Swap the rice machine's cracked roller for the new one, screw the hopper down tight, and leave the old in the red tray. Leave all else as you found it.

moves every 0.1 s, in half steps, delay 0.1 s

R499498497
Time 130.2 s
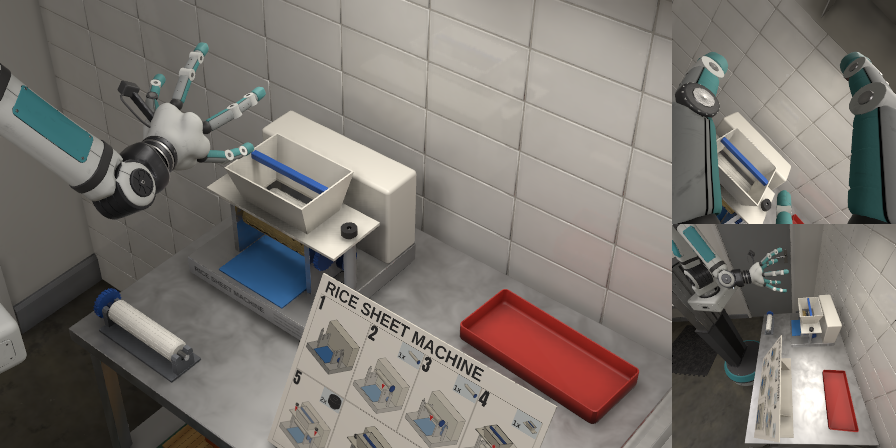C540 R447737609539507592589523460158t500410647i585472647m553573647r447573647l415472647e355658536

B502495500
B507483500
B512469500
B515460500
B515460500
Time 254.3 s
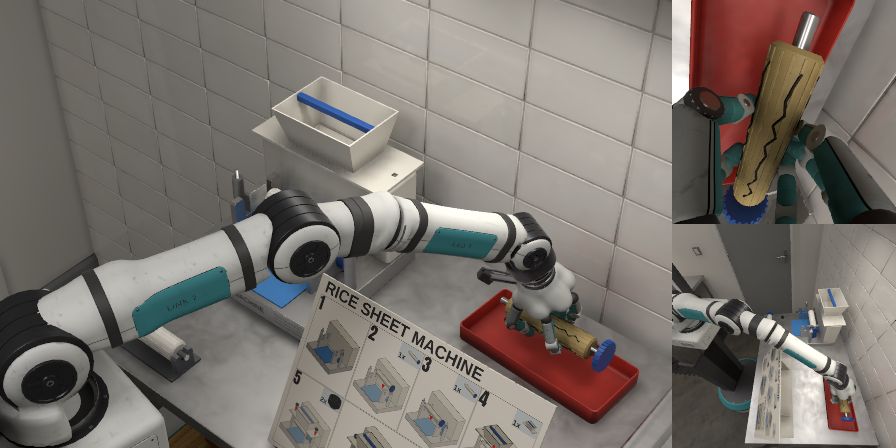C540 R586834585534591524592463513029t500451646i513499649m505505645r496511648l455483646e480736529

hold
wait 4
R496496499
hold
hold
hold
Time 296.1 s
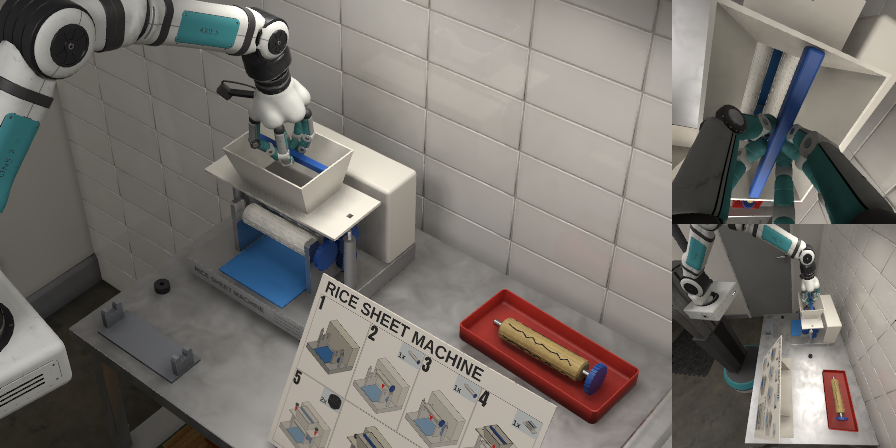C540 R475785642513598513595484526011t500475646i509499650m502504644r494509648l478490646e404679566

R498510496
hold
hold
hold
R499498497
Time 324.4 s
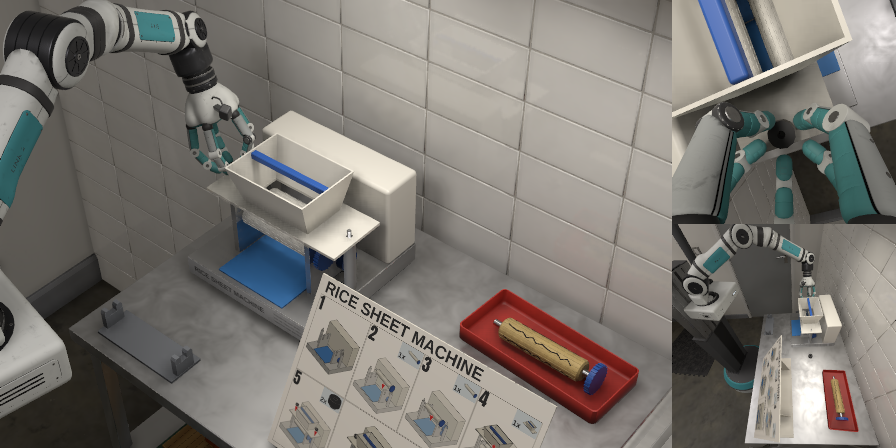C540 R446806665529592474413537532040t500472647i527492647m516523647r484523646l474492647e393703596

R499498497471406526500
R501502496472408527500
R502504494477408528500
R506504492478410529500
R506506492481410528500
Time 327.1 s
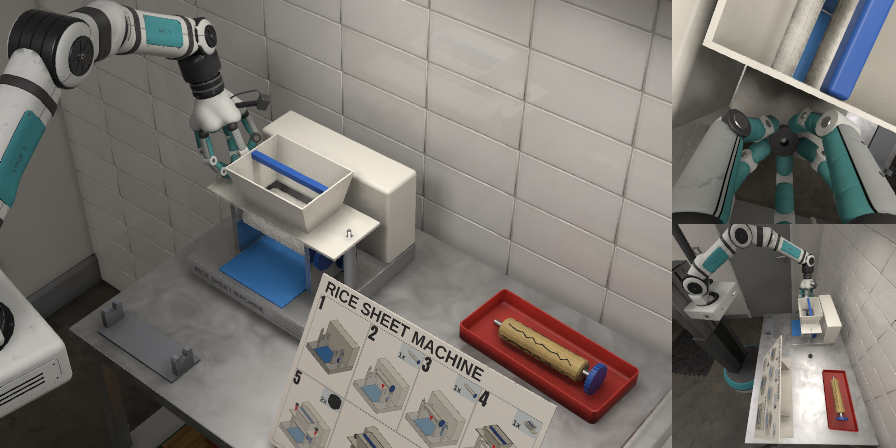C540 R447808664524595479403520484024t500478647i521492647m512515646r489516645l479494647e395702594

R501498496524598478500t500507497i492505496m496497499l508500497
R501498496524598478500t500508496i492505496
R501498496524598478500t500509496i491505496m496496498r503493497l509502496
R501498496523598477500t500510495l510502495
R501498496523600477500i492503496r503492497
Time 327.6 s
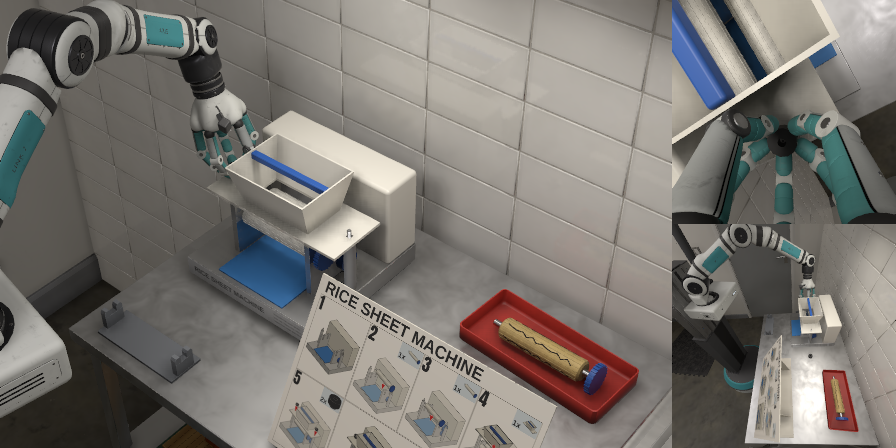C540 R447808664523595479437531571025t500478648i519494646m511516645r488516646l479493647e395702594

R501498496526600476500l511503495
R501498496526598476500i493503497m497495498r504491496
R501500496523598477500
R501500496523598477500i495502498r505490495l512503494
R501500496523598477500
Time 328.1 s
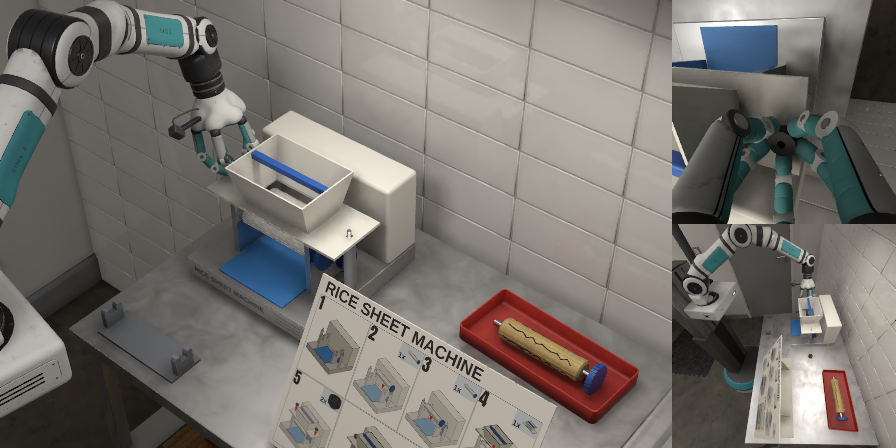C540 R447808664523595479528514595025t500480647i518494645m511517646r487517647l479493648e395701593

R501500496524598475500
R501502496524598475500i495501499m496493497r505489493l512504493
R501502496524598478500
R501502496524598478500
R501500496524598475500
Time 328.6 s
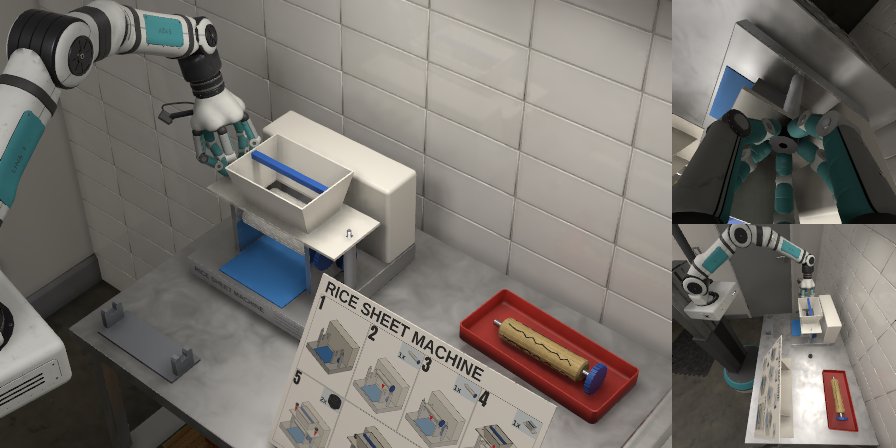C540 R447808664523595479590488541025t500481645i519494645m512518647r487518647l480494647e395702593

R501502496524598475500t500505498i495502499m494491495r505488494l511504495
R501502496524598478500
R502502494524598478500
R502502494523600477500
R501502496523594477500t500504499i494504497m492491494r504487494l509502496
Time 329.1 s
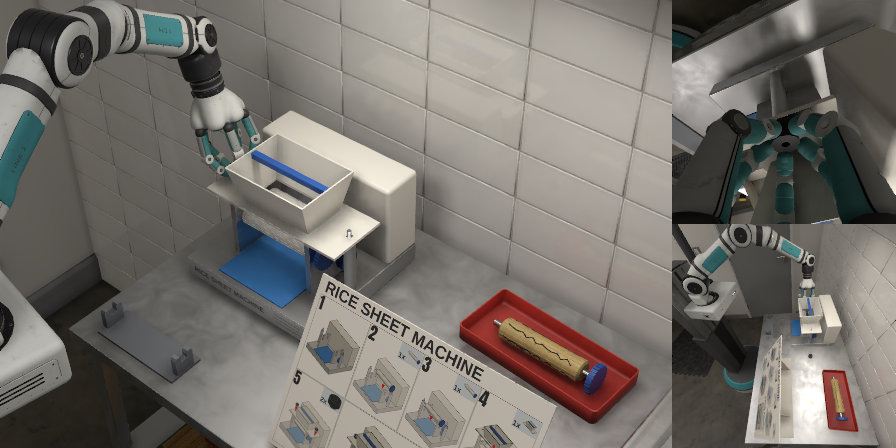C540 R447807664523595479580469449026t500482645i520493647m514518648r488518647l481495646e395701593

R502504494516560484500
R502504494504522493500i493505496m490491493l508502496
hold
hold
R501506496498498499500t500504498i495504497m494493495r503491495l506502497
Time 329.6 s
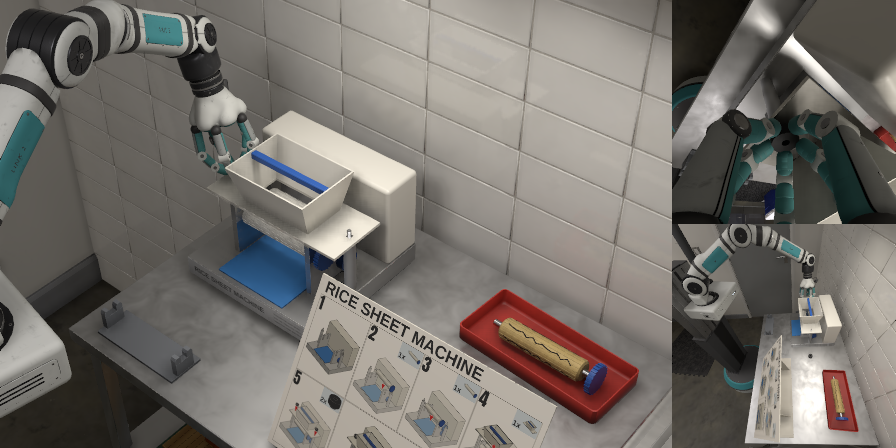C540 R447807664523595479553469421025t500481646i520494647m511518647r488517647l481495646e395701594

R501504496497496498500t500501499i498502499m498497498r501496498l502501499
R499504494497494498500t500499500i500499500m501500500r500501500l500501500
R498504496496488499500i501499500m501501500l499500500
R497498498483454508500t500499500
R494492501469416513500t500499500i501499500m501500500r499500500l499500500
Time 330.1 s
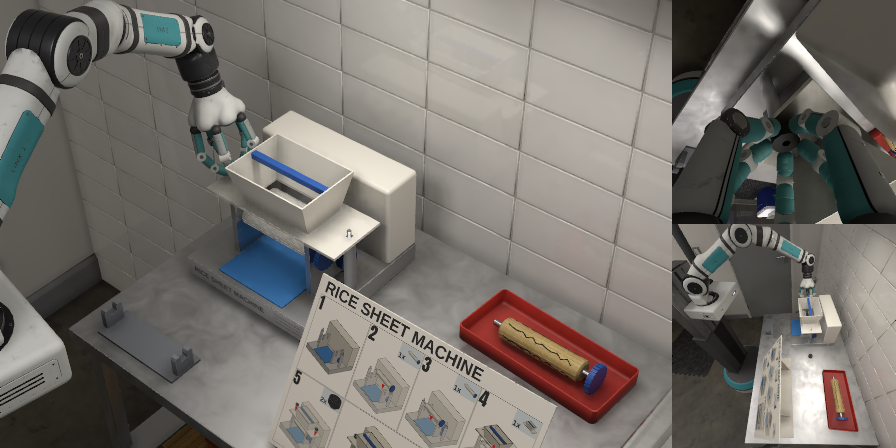C540 R447807664525594477560466427028t500480646i521493647m512519647r488519647l480494646e395702594

R494490501466402518500t500497500i503499500m502501500r498502500l498499500
R494492501468402522500t500494500i506498500m504504500r496504500l494498500
R497494498469404525500t500494501
R499496497469406525500l496498501
R499498497471406526500i501500500m501501500
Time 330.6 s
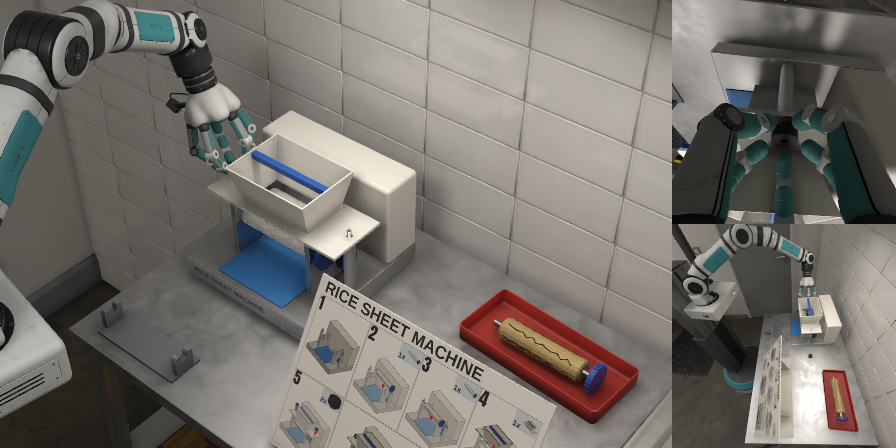C540 R446806665530592474594476523039t500473646i527491647m516523647r484522647l474492646e393703595

R499498497469406528500
R501498496469406528500t500499500
R501498496471406526500
R499498497471406526500
R498498496471406526500
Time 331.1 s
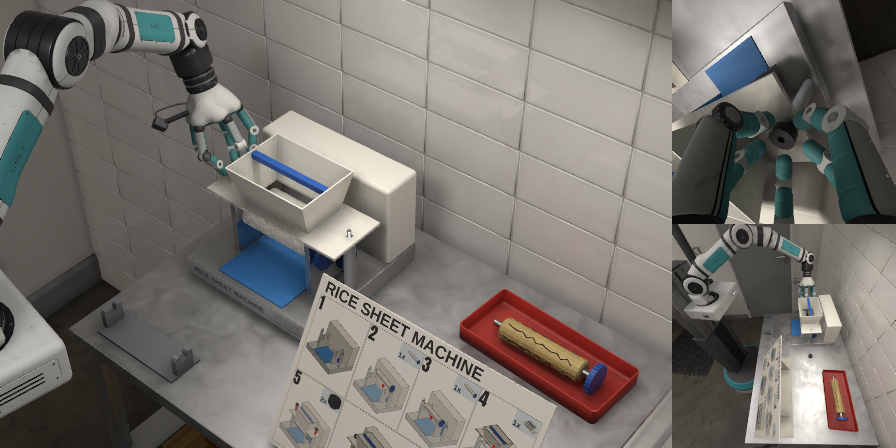C540 R446806665529592474540513591040t500472646i527491647m516523647r484523647l474492647e393703595

R499498497471406526500
R499496497471404526500
R499498497469404528500
R499498497469406528500
R499498497471406526500
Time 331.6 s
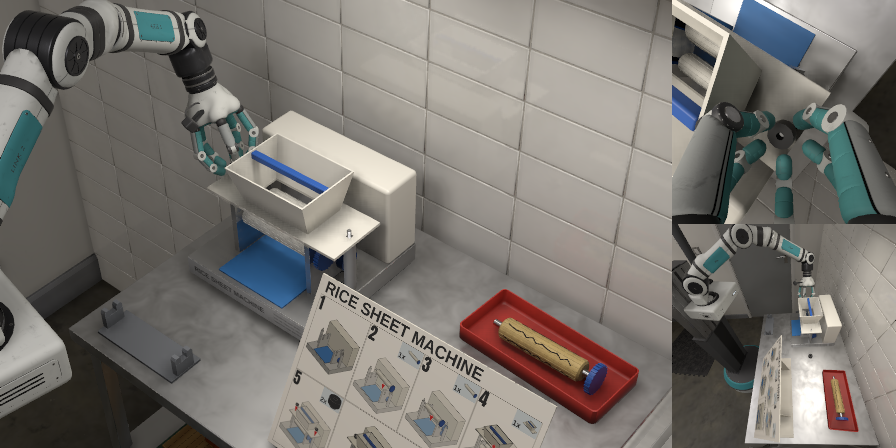C540 R446806665529592474457537583040t500472646i527491647m516523647r484523647l474492647e393703595

R499498497471406526500
R498498496471406526500
R501498496471406526500
R501496496471404526500
R501498496471406526500
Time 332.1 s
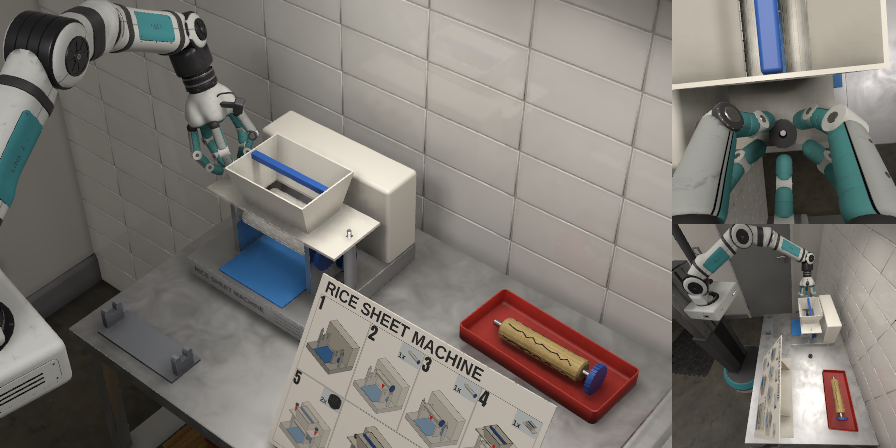C540 R446806665529592474405531505040t500472646i527491647m516523647r484523647l474492647e393703595

R501500496472408527500
R502504494474408528500
R504506493478410529500
R506506492483410529500
R506504492487428523500
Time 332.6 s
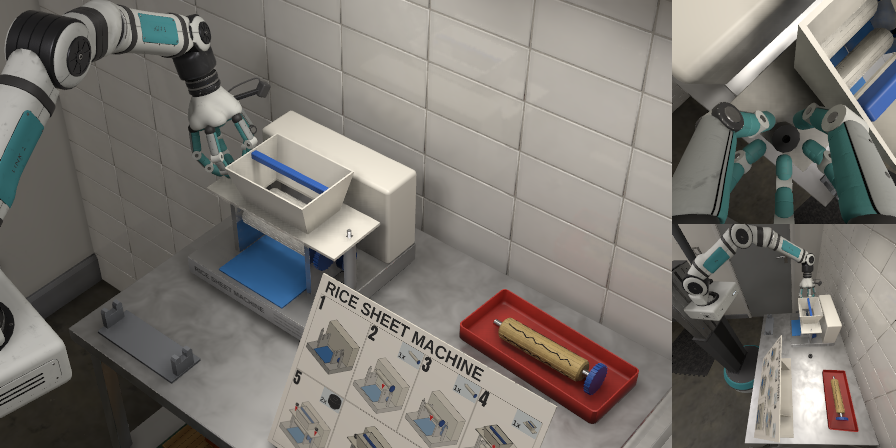C540 R447808664526594477442496419040t500472646i527491647m516523647r484523647l474492647e394702594

R503500495494464513500
hold
R499498497500500500500
hold
Rt500503500i496501500m498497500r502497500l503501500
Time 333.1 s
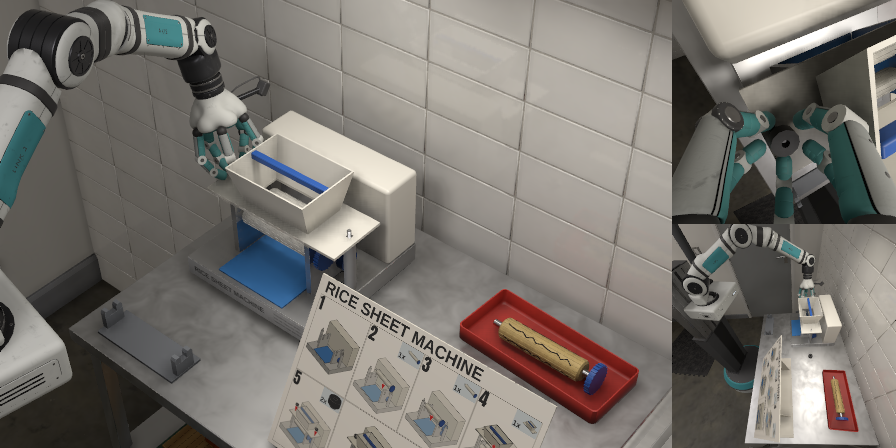C540 R447808664524595478456491411040t500472646i527491647m516523647r484523647l474492647e395702594

Rt500505500i494502500m497495500r503495500l505502500
Rr503495500
Rt500505500i494502499m497495499r504495499l505502499
Rt500505500i494502499m496495499r504495499l505501499
Rt500505500i498500499r503495500l501500500
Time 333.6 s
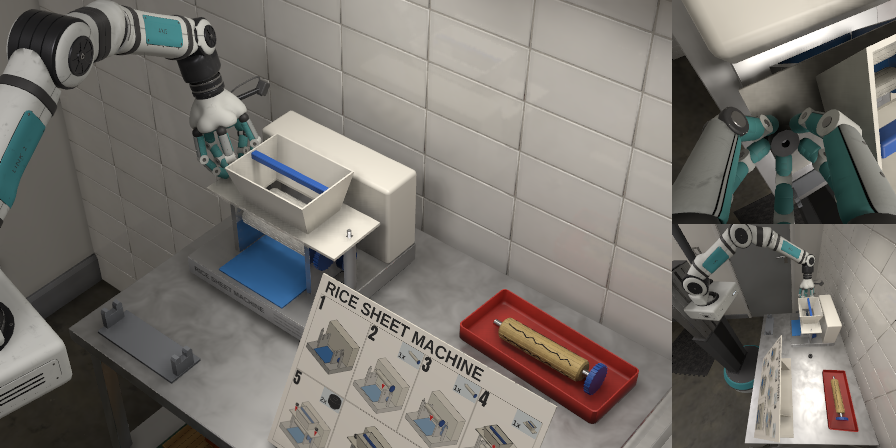C540 R447808664524595478456491411028t500478647i522493647m513518647r487518647l478493647e395702594

Rt500502499i495502497m498497498r502497498l504501498
Rt500505497i490503495m495493496r505493495l509503496
R498498496505518496500t500506496i488504494m494492495r506492494l511503495
R498498496514556486500l510503495
R498498496522584478500i489504495r504493496
R499498497524594478500m494494496l511499496
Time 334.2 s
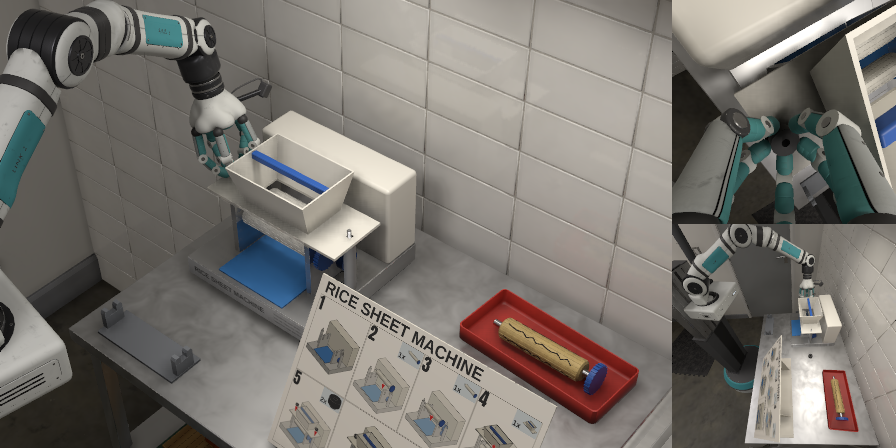C540 R447808664524595479439498421025t500479647i521493647m513516646r489516646l478496647e395702594

R502498497526598479500m494496496r502494497l513494495
R502498497526600479500t500508496i489506494m494498497r502495498l514490495
R502496497524600478500m495498498l512494496
R502496497526598476500i490505495m497498499r504496498l508500497
R502496497524598475500i490503496m499497500l508502497
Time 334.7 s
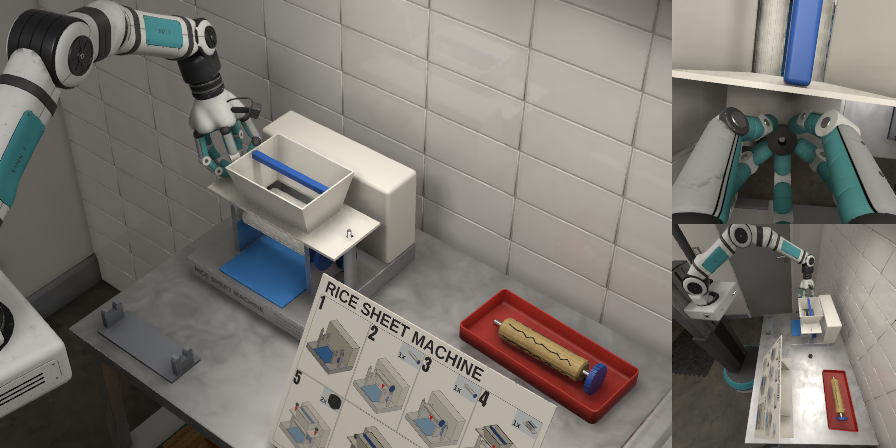C540 R447808664523595479403524503024t500477647i520493647m510515644r488514645l479497646e395702594

R501498496523598477500
R501500496524598478500r505494497l508502496
R502500494526598476500
R502500494524598478500
R502500494524598478500t500508496i493503496r503492496l509501495
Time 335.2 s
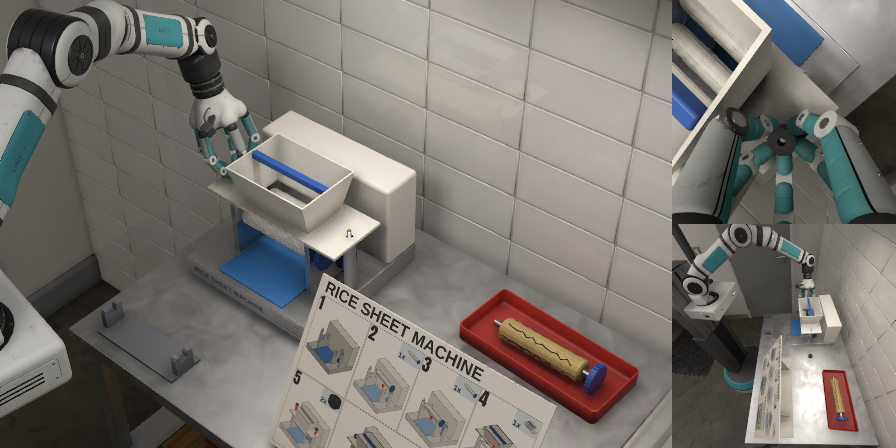C540 R447808664524595479462529588025t500478647i518493646m511515645r488517647l478500646e395701593

R502502494523600477500
R500502493523600477500
R499502494524598478500r503490495l509501495
R500502493526598476500
R500502493524598478500i495502498
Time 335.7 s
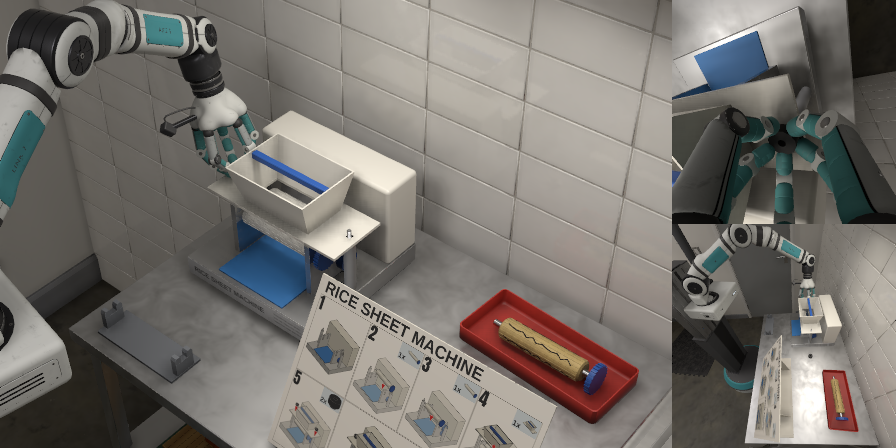C540 R447807664523595479554505584025t500479646i518493645m512516646r488517647l479501645e395701593

R499504494524598478500
R500504493523598477500m496494497r504488494l505500499
R500506493524598478500
R501506496524598478500i494502498m495493495r505490494
R500508493524600478500i493503498m495492495r504493496
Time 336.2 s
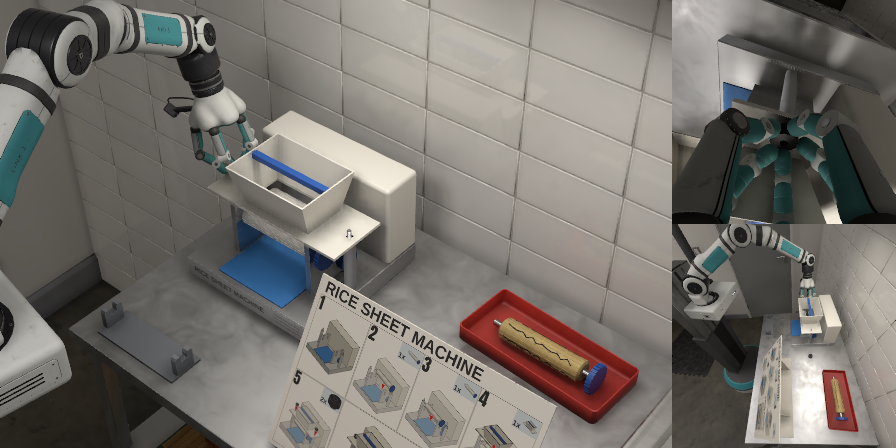C540 R447807664524595479597479514024t500481645i519493645m513517647r488515646l482502644e395701593

R500508493524598478500
R502508494524598478500t500504499m493492495r504496498l503498500
R502510494523594480500t500503499i491504496l502497501
R502510494516560487500i491505495m495495497l502496501
R502510494508522496500t500504498i490506494m496497497r502494497l501495501
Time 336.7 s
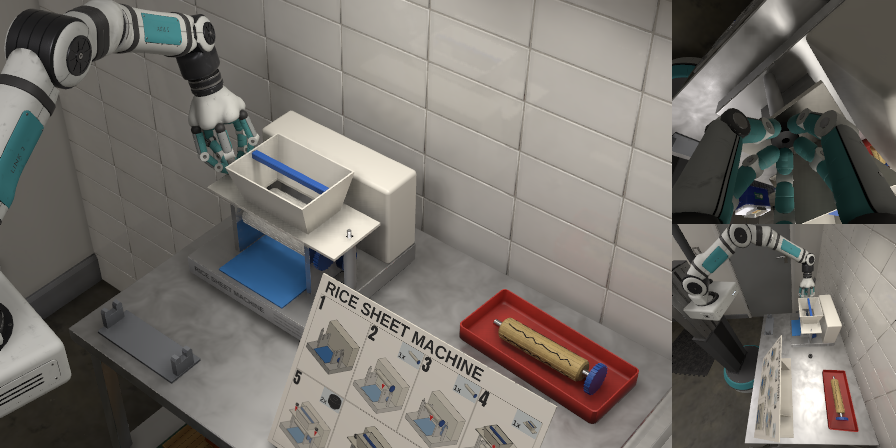C540 R447807664524595478561468428020t500481645i520492647m512513645r491514645l483504643e395702594

hold
Rl500494502
Rt500503498i492505495m496498498r501495498l500497501
R501510496498498499500t500501500i497502499m499499500r501498500l500498501
R501510496497496498500t500499500i501500500m501500500r500500501l499500500
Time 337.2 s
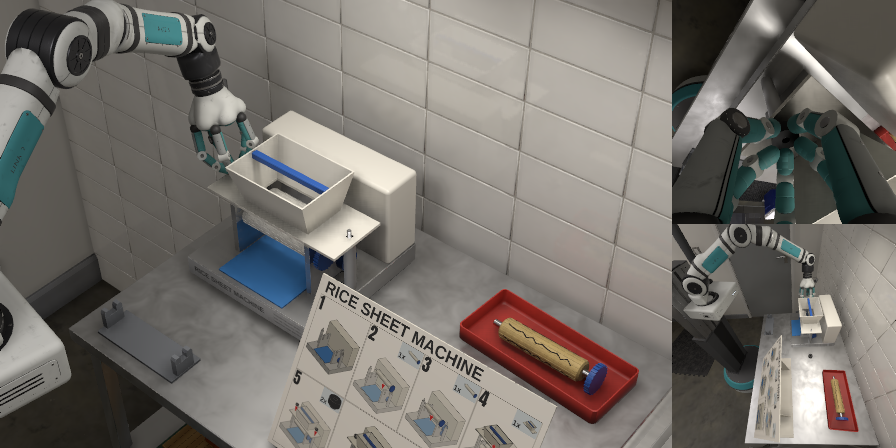C540 R447807664523595479553469421020t500481645i520492647m512513645r491514644l483504642e395701593

R501508496498494499500r500501500
R501508496497490501500t500499500i501500500m501501500r499501500
R498502499485458504500t500499500i501500500m501501500r499501500l498499501
R494496501472420513500t500497501i502499500m503503501r498503501l497499501
R494494501468402519500t500494501i505498499m506506501r495506501l493495502
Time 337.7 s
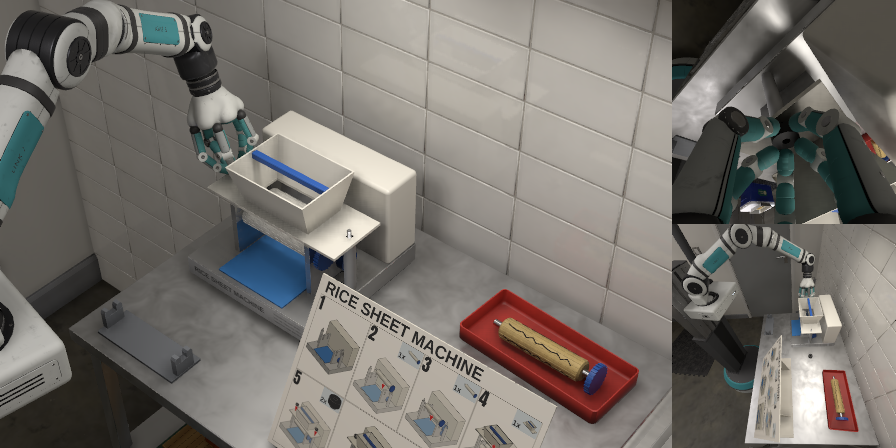C540 R447807664527593476570464438023t500479645i522492648m512515645r491516644l481503643e394703595

R496494499468402522500i505499499m505507501r495506502l493492503
R497494498469404525500t500496501m502505501r495505502l495491503
R498496496469404525500i501501500m500503501l497493502
R499498497471406526500
R499498497469406528500t500499500r499501500l499498501
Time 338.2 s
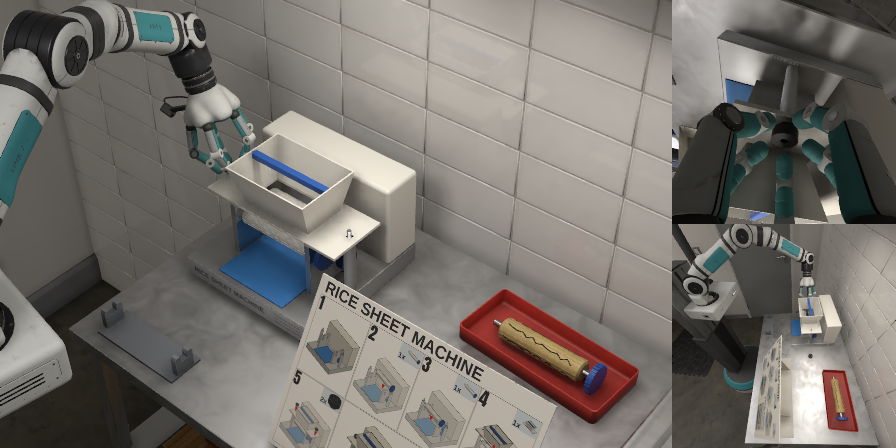C540 R446806665530592474590482539039t500473647i527491647m517522646r485522646l474493646e393703595

R501498496469406528500
R501498496471406526500l499499500
R499498497471406526500
R499498497471406526500
R499498497471406526500
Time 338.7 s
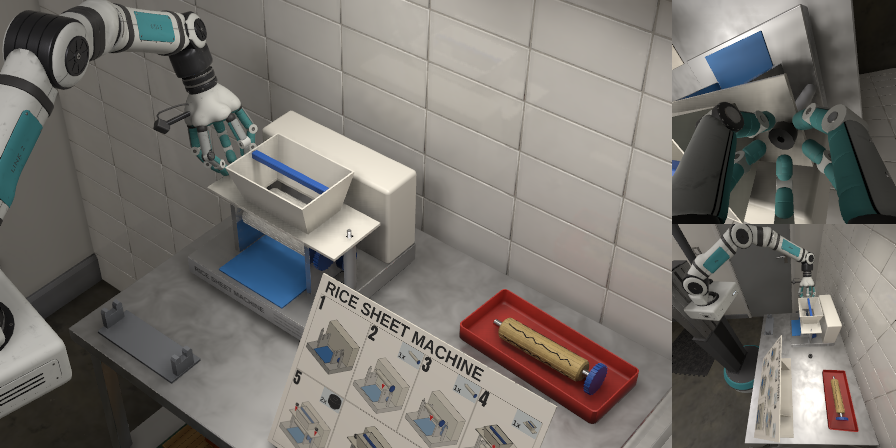C540 R446806665529592474533516593040t500472646i527491647m516522647r484523646l473492646e393703595

R499498497471404526500
R498498496471404526500
R498498496469406525500
R499498497469406525500
R499498497469406528500
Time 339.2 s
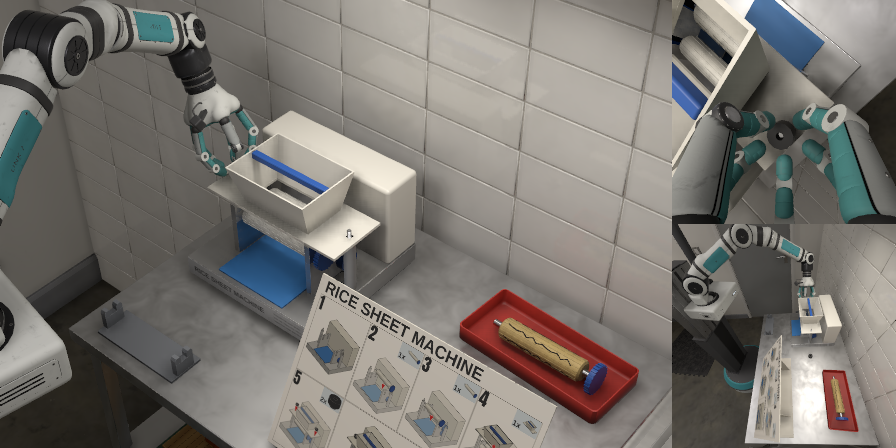C540 R446806665530592474436539566040t500472646i527491647m516522647r484523646l473492646e393703595

R501498496469406528500
R501498496471406526500
R499498497471406526500
R499496497471406526500
R501500496472406527500
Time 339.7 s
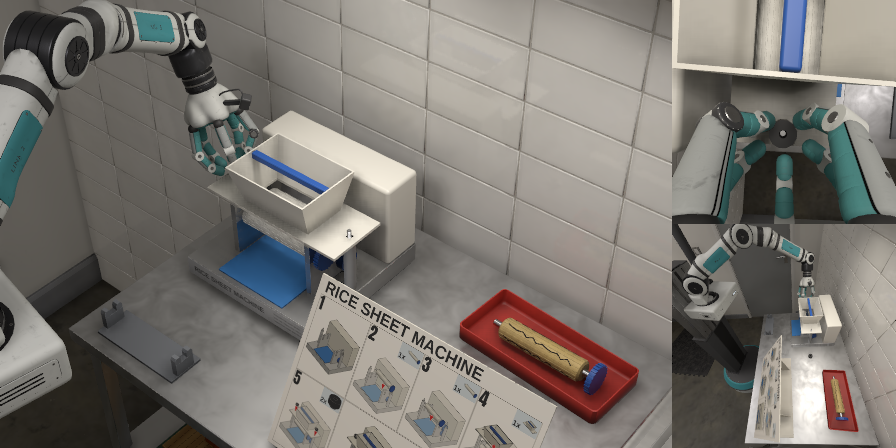C540 R446806665529592474405524478040t500472646i527491647m516522647r484523646l473492646e393703595

R504502493476408529500
R506506492478410529500
R506506492481410528500
R503504492484426523500
R502502494494460513500
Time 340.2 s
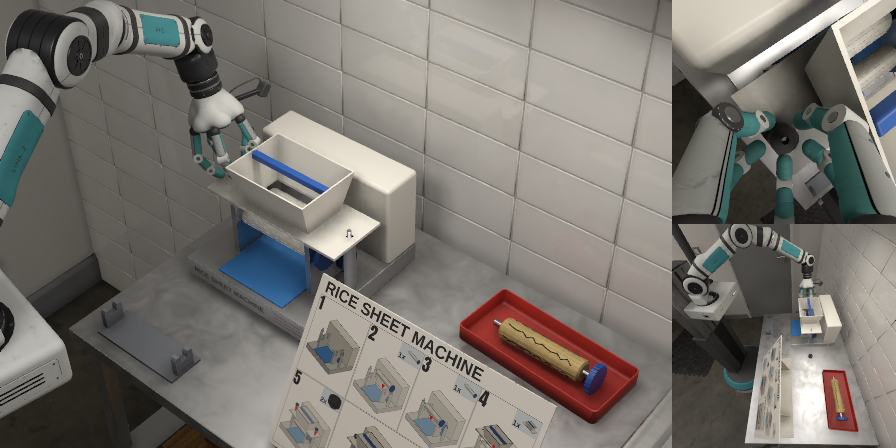C540 R447808664526594478446495416040t500472646i527491647m516522647r484523646l473492646e394702594

hold
hold
hold
Rt500502500i497501500m498498500r501498500l502500500
R501496498500500500500t500505500i495502500m497496500r502496500l504501500
Ri495502500m497496500
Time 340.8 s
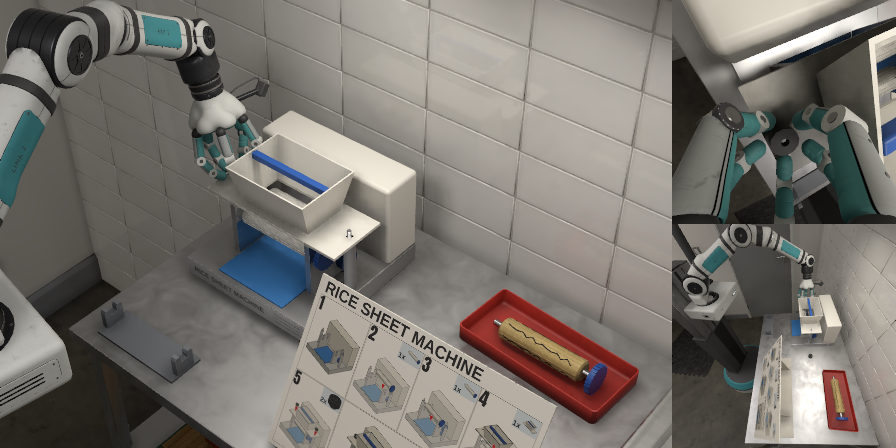C540 R447808663525595479456492411038t500473646i525492647m516522647r484522646l474492646e395701594

R499498497t500505500i494502500m497496500r502496500l504501500
Rt500505500i494502500m497496500r503496500l504501500
Rt500503500i499500499m497496500l504501500
Rt500499500m500500499r503496500l504501500
Rt500503499i494502498m497496498r502498499l502501499
Rt500507497i489504496m495492496r504495497l506502497
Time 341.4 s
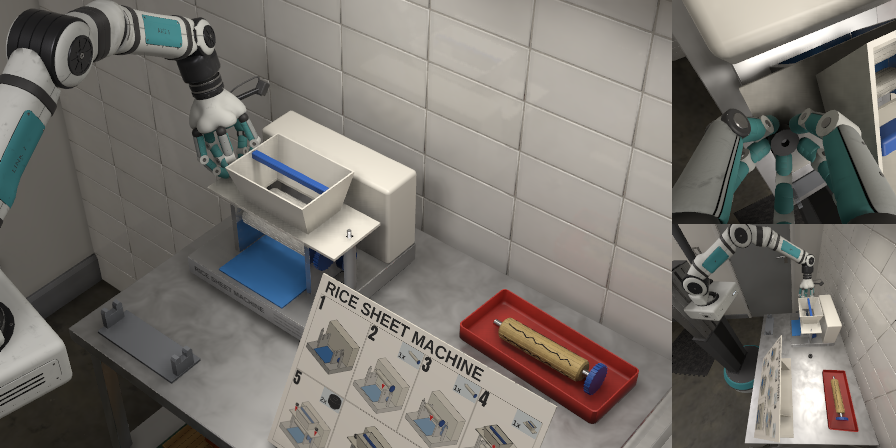C540 R447808664525595479456492411028t500477647i522493647m513518647r488517647l479493647e395701594

Rt500509496i487504495m493491495r504494496l507503496
R499498497502516497500r505493496l509503495
R499498497513554487500t500507497m494492495r504494496
R498498499522586478500l510501496
R499498497524596478500l511497496
R502498497526598479500t500508496i488506494m493494496l513493496
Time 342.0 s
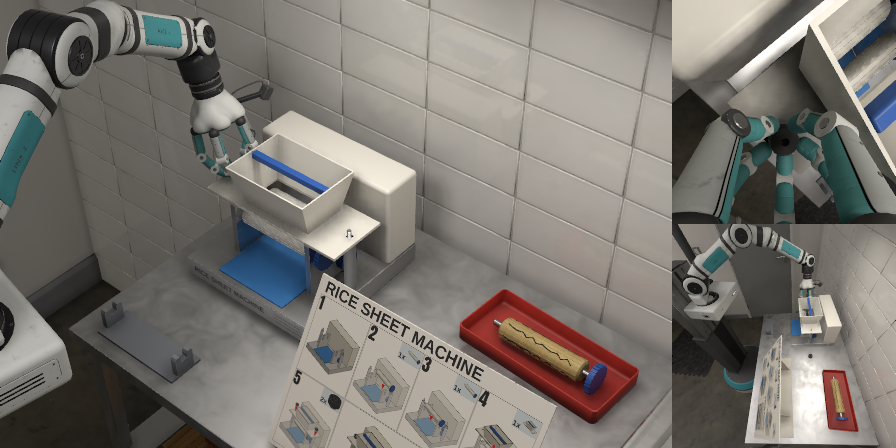C540 R447808664525594478426504433025t500478647i520492648m513516647r489516646l477498646e395702594

R502498497527598477500t500510495i487508493m492494496l515490495
R502498497527598477500t500511494i486508492m492493495r505492496l510502495
R501498496524600478500i486507492m493492495r505491495l508507495
R501498496524600478500t500510495i488505494m494494497r504493497l507507496
R499498497526598476500i490505495m495495498l507505496
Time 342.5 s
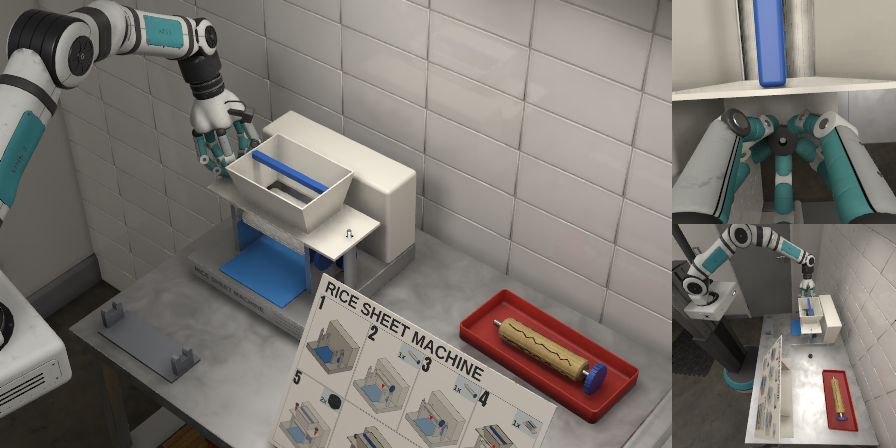C540 R447808664523595479410529532025t500478647i519492647m512514645r488516645l479496646e395702594

R499498497524598475500i490506495r504491496l509504495
R501500498523598477500t500511495i489507494m494494497r505489494l511504494
R502502497524598478500r505488494
R502500497526598476500l512503493
R502500497524598475500i491507495m493495497l513503493
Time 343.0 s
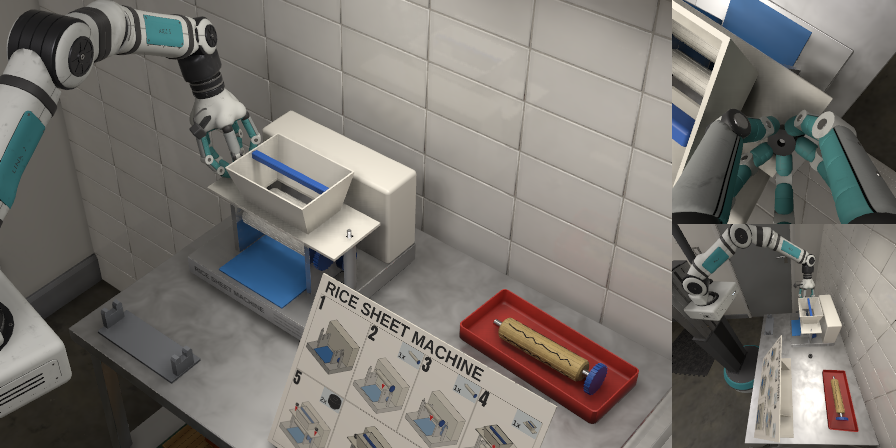C540 R447808664523595479480526595024t500479647i517492646m512514645r488517646l477499646e395702594

R502502497526598476500
R502504497526598476500t500509495r506487493l511502494
R503504495524598478500
R502504494524598478500i492506496m493493496r508486491l507502497
R502504494524600478500
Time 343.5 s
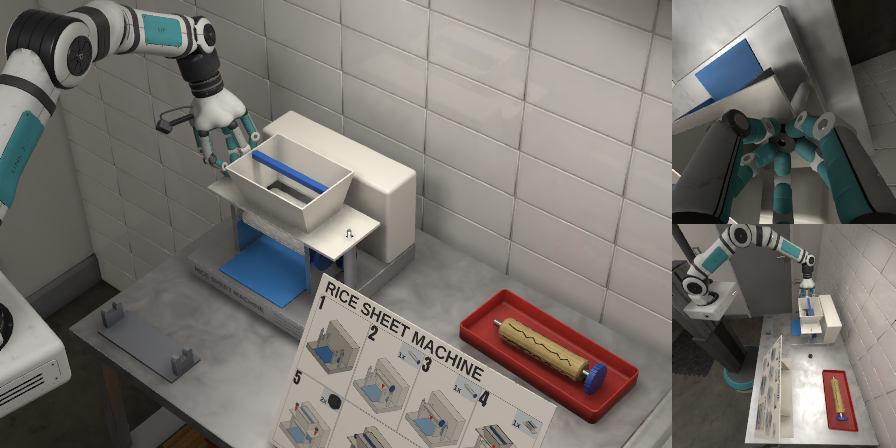C540 R447807664524595479562502579025t500481646i516494645m512516646r486517647l481500644e395702594

R502504494524598478500
R504506493524598478500m492490493r507494495
R503506492524598478500
R503506492524598478500
R503506492526598476500t500505498m489491493r507491494
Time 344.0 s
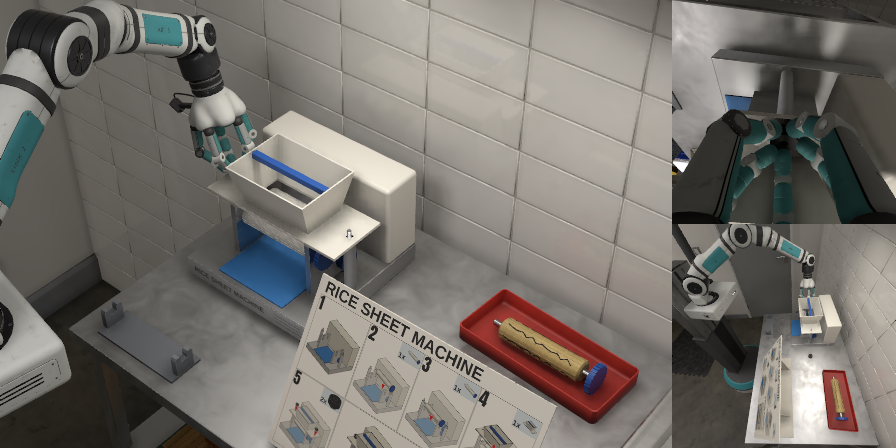C540 R447807664523595479597475495022t500483644i517494646m514516647r489514645l481503643e395702594

R503506492526600476500m487490492r507490494l506498498
R503506492524594478500
R503508492514560486500t500504498i489507494m491493495l505497499
R503508492506522494500t500506498i487505493m494492495r505493496l508493499
hold
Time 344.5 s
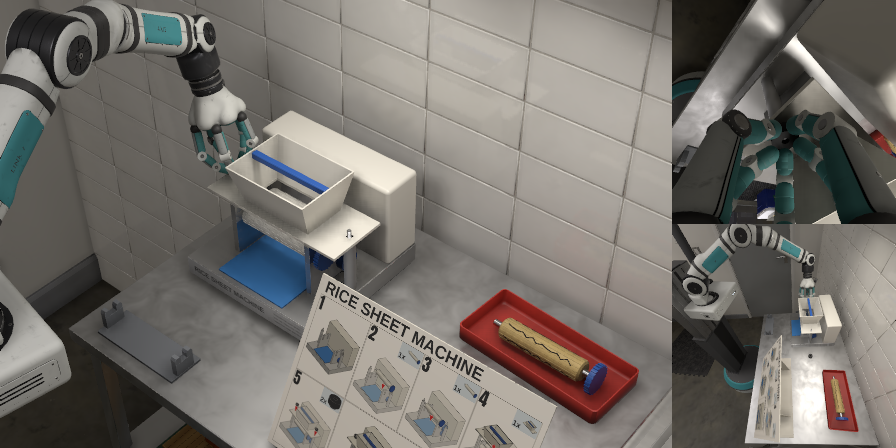C540 R447807664524595479555469422019t500482645i518493647m511514646r490515644l482503642e395702594

hold
R502508494498498499500t500503498i493504496m496496497r502496498l504498499
R502508494497496498500t500500499i499501500m499500500r500499500l501500500
R502508494497494498500i501500500m500501500r499501500l499500500
R501506496496488499500t500499500m501501500
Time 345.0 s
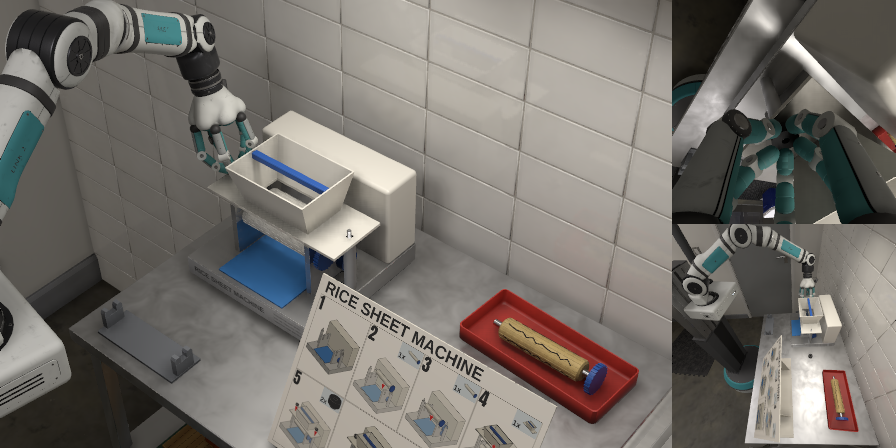C540 R447807664524594478554468422020t500482645i519491648m511514646r491515644l482503642e395702594

R499502497484454506500t500499500i501500499m501501500r499501500l498499500
R496496499471418514500t500498500m502501500r499502500
R493494500467402521500t500495500i504499499m504504500r497504500l495498500
R496492499468402522500t500493501i507499500m506508501r495505501l493494503
R497494498470404523500r495505502l493492504
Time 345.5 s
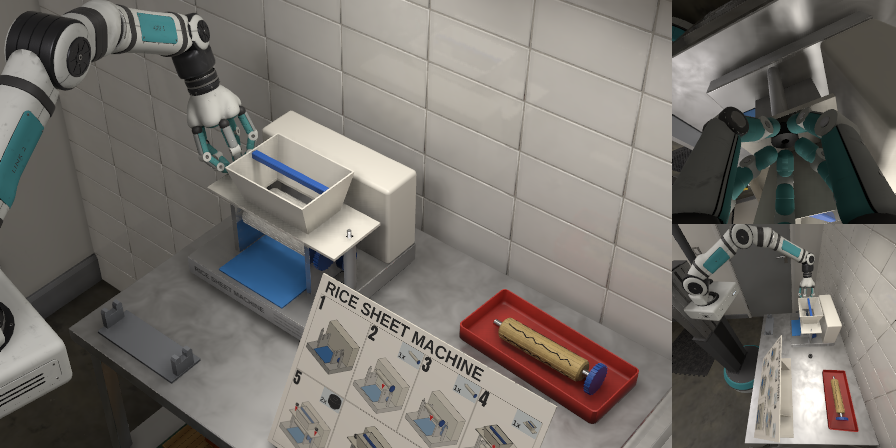C540 R446807664528593475587464466025t500479645i521491647m512516645r489517644l480502642e394703595

R498496496469406525500i504500500m503504501l496492503
R499498497468406527500t500498501l499495502
R499498497469406528500r499501501l500497501
R501500496472406527500r499501501
R503502495474408528500m499500500l500499500
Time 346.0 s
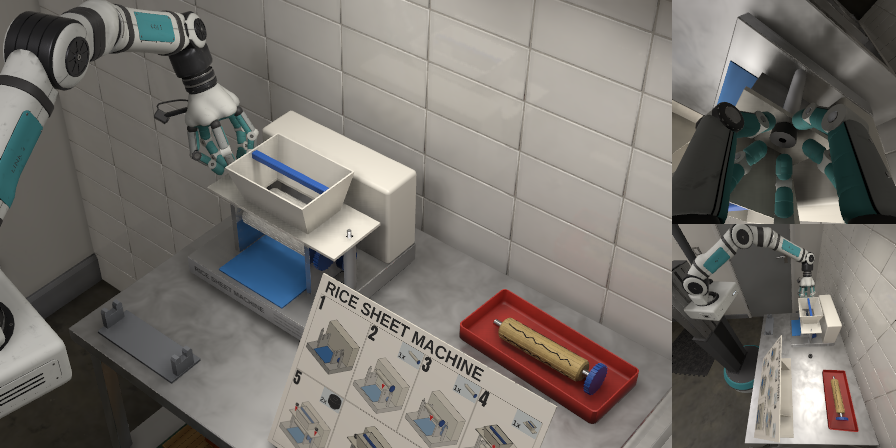C540 R446806665529592474581490557039t500472646i527491647m517522646r485522646l474493646e393703596

R504506493476410529500
R504508493478408529500
R503506492482422524500
R502502494491460513500
hold
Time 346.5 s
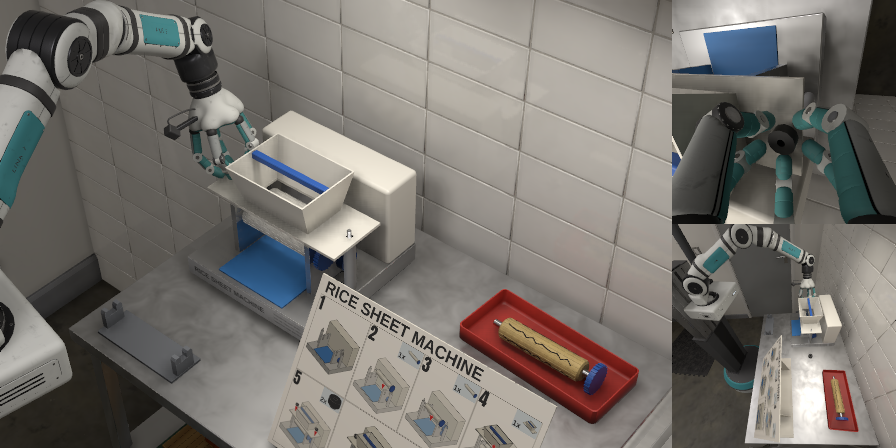C540 R447808664526594477510521597039t500472647i527491647m516522646r484522647l474492646e394703595

R499498497500498500500
hold
Ri500501500
Rt500503500i498501500m499498500r502497500l502500500
Rt500505500i496502500m497496500r503496500l504501500
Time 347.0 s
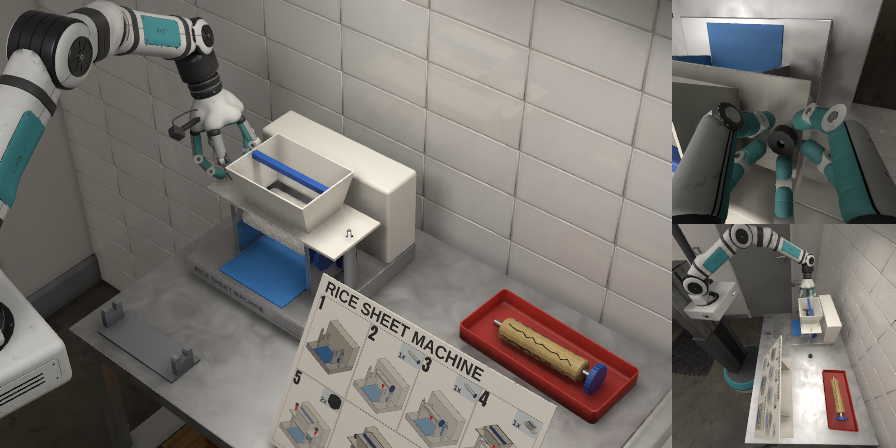C540 R447808664526594477505522597039t500472647i526491646m516522646r484522647l474492646e395703594

Rt500505500i496502500r503495500
Rt500505500i495502500m497496500r503495499l504501500
Rt500505500i495501500m497496500r503495500l504501500
Rt500500499i495501500m499498500r501499500l499500500
Ri495501500m500500499l499500500
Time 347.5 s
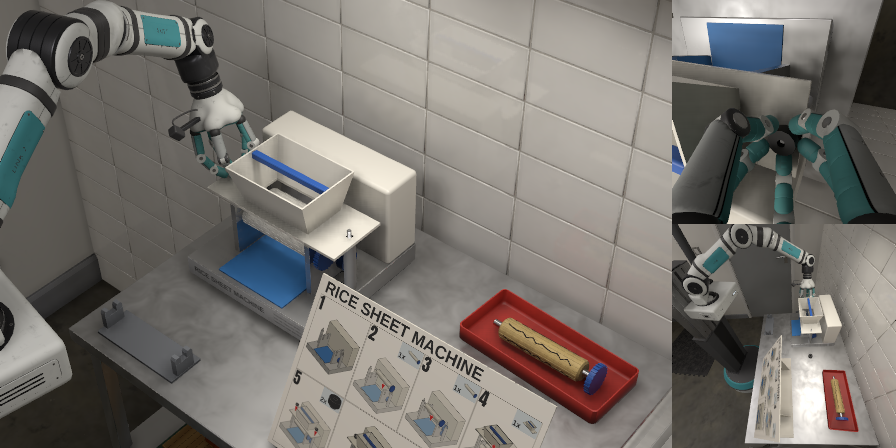C540 R447808664526594477505522597029t500478647i520493647m513518647r487518648l478492647e395702594

Rt500503499i498501499m498498499r503497498l502501499
Rt500509497i493503496m494492496r507491495l510503496
Rt500512496i488504493m491488493r510487492l515505493
R501498496505516496500t500511495m491487492r509487492
R502498497516554487500m490487492
R502498497525586481500
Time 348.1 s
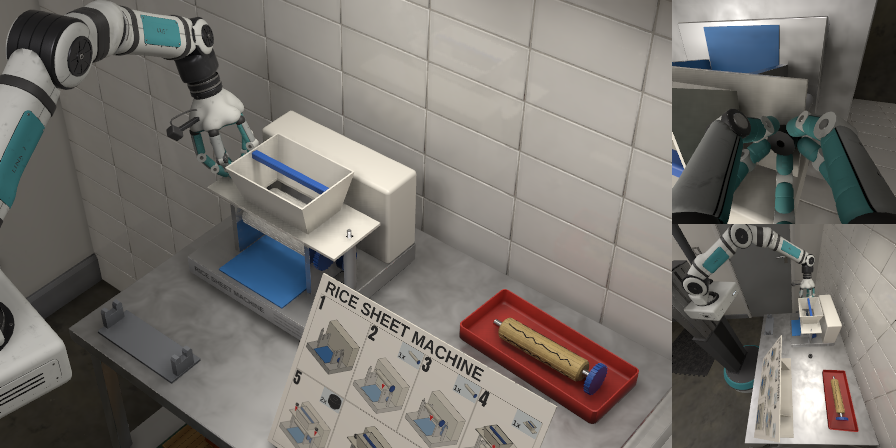C540 R447808664525594478516519597027t500479647i518493646m515516647r489518647l478494646e395702594

R503498495528598480500t500512494i488507492m483489490r507484491l516502492
R503498495528600480500t500512494i487510492m478491489r506480490l519499491
R502498494526600479500t500512494i486512491m487491492r505478489l520497491
R502498494526600476500i487512491r505477488l520496491
R502498494526600476500i487513491r504476488l520495491
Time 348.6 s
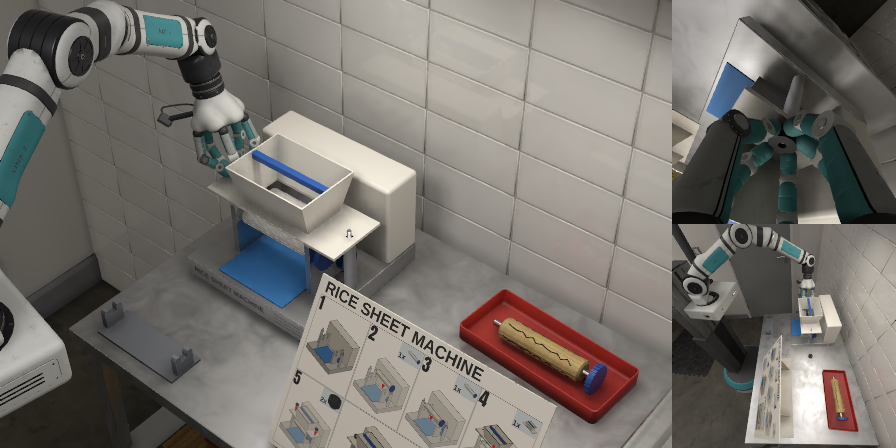C540 R447808664524595479588489546024t500481646i516491645m516510645r492520648l479499645e395702594

R501498496527600477500i488515491m485492492l519491492
R502500497527602477500i488517491r502475487l518488493
R502500497526602476500i488520491m482494492r501475488l518486493
R502500497526602476500i489521491r498473488l518491492
R502498494526602476500i491521491m481498493l516498492
